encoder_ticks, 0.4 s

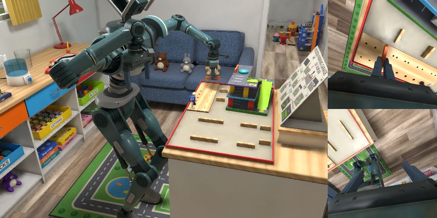R joints 140 86 -103 138 -58 112 -111, 239 -313 347, 0 -1 -100, -19 -98 1, 110. L joints 48 89 -68 111 -98 71 42, 343 448 92, 1 0 -100, 32 -95 1, 7. Torso joints 392. Base. Camera 794 -1301 800, -37 81 -46, 92 40 -3
3642,3025,882,3623,1386,3319,790,110,2596,3064,1272,3308,933,2855,2521,7,392,0,0,2048

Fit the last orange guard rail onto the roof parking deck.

3641,3027,881,3624,1384,3318,789,110,2728,2922,1327,3285,939,3057,2931,0,393,0,0,2048
